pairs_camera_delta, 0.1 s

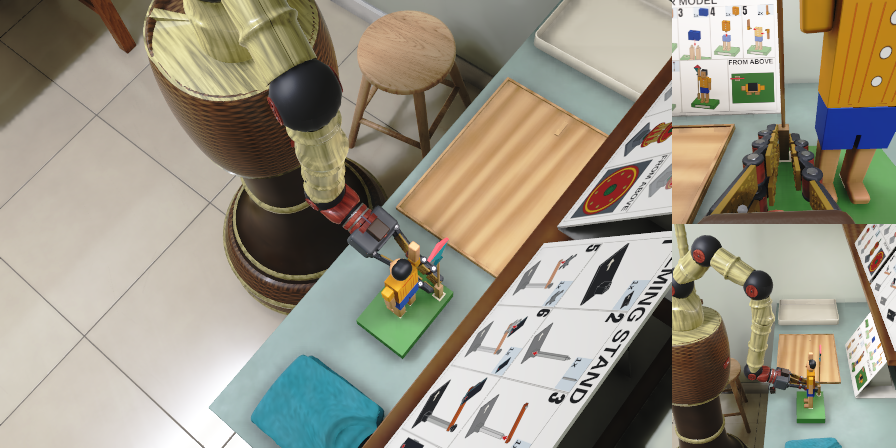R 187 114 1543, 76 65 -2, -64 73 -25, 13. Base. Camera 1541, -12 -41 -91

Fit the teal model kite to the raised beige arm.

position x=+3 y=+5 z=+7 rotation rx=+0.3 ry=-0.3 rz=+0.2 grip=-5 | base forward=+0 left=+0 turn_left=+0.0
